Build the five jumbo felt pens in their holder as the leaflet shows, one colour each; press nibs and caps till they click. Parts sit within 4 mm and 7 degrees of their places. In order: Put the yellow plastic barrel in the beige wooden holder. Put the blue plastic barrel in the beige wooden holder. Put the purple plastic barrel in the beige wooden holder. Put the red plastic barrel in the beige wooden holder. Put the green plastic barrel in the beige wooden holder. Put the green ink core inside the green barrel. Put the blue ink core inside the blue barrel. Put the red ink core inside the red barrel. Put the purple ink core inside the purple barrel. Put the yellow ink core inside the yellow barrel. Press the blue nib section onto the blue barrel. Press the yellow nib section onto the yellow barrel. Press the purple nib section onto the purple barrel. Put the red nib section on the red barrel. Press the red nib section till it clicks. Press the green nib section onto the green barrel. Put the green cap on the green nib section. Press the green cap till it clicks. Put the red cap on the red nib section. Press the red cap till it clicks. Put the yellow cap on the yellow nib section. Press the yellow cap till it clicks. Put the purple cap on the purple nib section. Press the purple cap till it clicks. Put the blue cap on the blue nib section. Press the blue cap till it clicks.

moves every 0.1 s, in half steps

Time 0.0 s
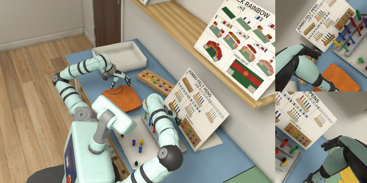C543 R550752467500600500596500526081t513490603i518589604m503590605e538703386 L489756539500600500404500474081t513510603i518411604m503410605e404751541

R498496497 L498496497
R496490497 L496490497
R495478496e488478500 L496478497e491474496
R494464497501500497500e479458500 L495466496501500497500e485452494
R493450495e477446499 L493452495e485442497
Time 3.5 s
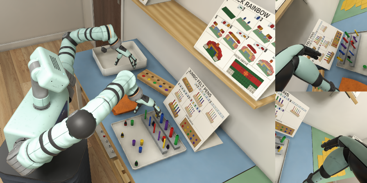C543 R521718453500600500599500485081t513490603i518589604m503590605e464665390 L494722544500600500401500515081t513510603i518411604m503410605e415711583

B455550424
B456549426
B457547429
B459544433
B463540439
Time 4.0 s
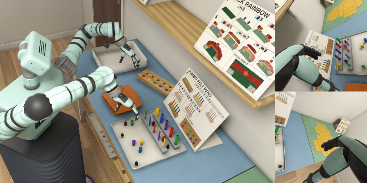C543 R499718452500600500591500458081t513490603i518589604m503590605e427665406 L499722547500600500409500542081t513510603i518411604m503410605e434711606

B467536445
B471531453
B476526461
B481520470
B487513479
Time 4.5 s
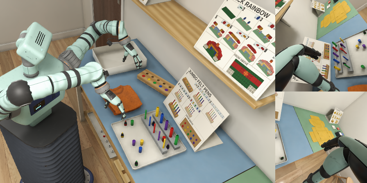C543 R485718454500600500582500443081t513490603i518589604m503590605e407665421 L503723548500600500418500558081t513510603i518411604m503410605e449711616

B493507489
hold
hold
hold
hold
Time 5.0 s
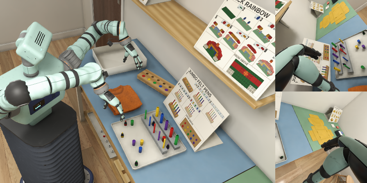C543 R485719453500600500581500442081t513490603i518589604m503590605e405665423 L503722546500600500419500559081t513510603i518411604m503410605e450711617

hold
hold
hold
hold
hold
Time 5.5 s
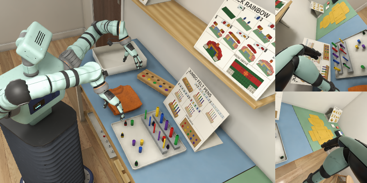C543 R485718454500600500581500442081t513490603i518589604m503590605e405665423 L503722547500600500419500559081t513510603i518411604m503410605e450711618

hold
Le506510499
Le518524495
Le527536492
Le530536488
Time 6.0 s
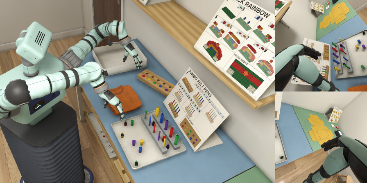C543 R485718454500600500581500442081t513490603i518589604m503590605e405665423 L503722547500600500419500559081t513510603i518411604m503410605e454716617

Le528538489
Le531538485
Le532540484
Re504500503 Le532536480
Le531534478
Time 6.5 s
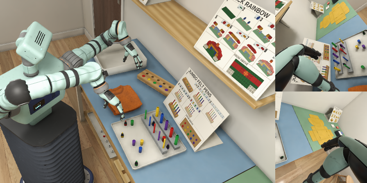C543 R485718454500600500581500442081t513490603i518589604m503590605e405665423 L503722547500600500419500559081t513510603i518411604m503410605e462726612

Le528532480
hold
hold
hold
R487496489 L505510497500496500500t500498501i500502501m500503500
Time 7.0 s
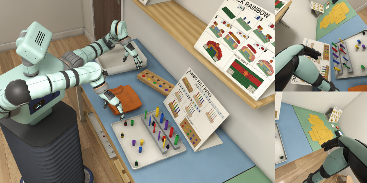C543 R485718454500600500581500442081t513490603i518589604m503590605e405665423 L503722547500600500419500559081t513510603i518411604m503410605e466730610

R478496473 L518526495500492500500t500492501i500508501m500508500
R469498456 L530546492500486500500t500489501i500511501m500512500
R460498440 L540562489500482500500t500488500i500512500m500512500e508548486
R451498429 L548572487499478498500t500488500i500511500m500512500e510556481
R446496423 L552578487501476497500t500488500i500511500m500512500e509558479
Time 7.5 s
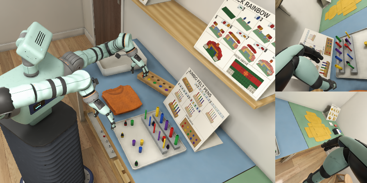C543 R474719438501600500581500442081t513490603i518589604m503590605e395664411 L515740544499600500410500544055t513495604i518427605m504427605e467739607

R443496422 L553580489501476497500t500486500i500512500m500512500e509558475
R443496422 L555582488499476498500t500497500i500501500m500501500e509560470
R445496421 L555582488499474498500t500494500i500502500m500501500e508560466
R446498423 L555582488501474497500t500498500i500504500m500504500e508560461
R450498430 L554582486501476497500t500496500m500505500e508560457
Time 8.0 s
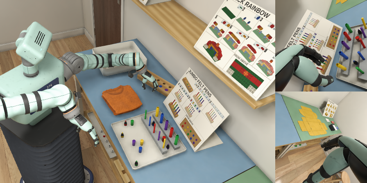C543 R461718419501600500581499442081t513490603i518589604m503590605e375667397 L529761541499600500403499524039t513485605i518434606m504434605e470755599

R456498437 L552582487499476498500t500497500m500505500e507556455
R467498452 L549574489499474498500t500496499i500502499m500501499e506546458
R475498468 L544566489501474497500t500499500i500501500m500502500e507536459
R487496484 L539560492501480497500m500501500e504532466
L531556494501488497500
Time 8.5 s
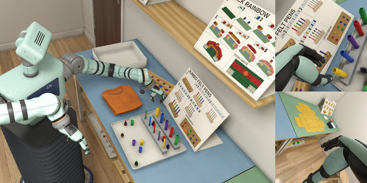C543 R453719407500600500581500442081t513490603i518589604m503590605e365670391 L544783538499600500400499501031t513482604i518439605m504439605e471766588

L521548497499494498500
L511536499
L502518499
hold
hold
hold
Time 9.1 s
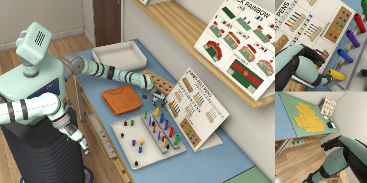C543 R453718407500600500581500442081t513490603i518589604m503590605e365670392 L546790537500600500400500499031t513483605i518439606m504439605e470770585

hold
R496496500 L498494501
hold
L496494500
hold
hold
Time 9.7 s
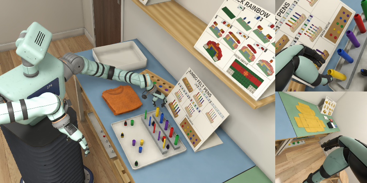C543 R453718407500600500581500442081t513490603i518589604m503590605e365670392 L546790538500600500400500499031t513483605i518439606m504439605e470769586

L497510502
L497524502
R496496500 L496530500
L496530500
L497516502
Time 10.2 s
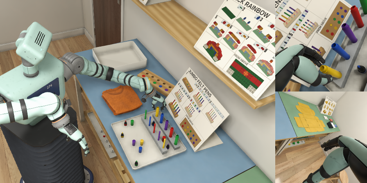C543 R453718407500600500581500442081t513490603i518589604m503590605e364670392 L546797538500600500400500499031t513483605i518439606m504439605e468772586

R497498499 L498502501
hold
hold
Lt501493500i500504500m500503501
Lt500494500i501503500
Lt500494500
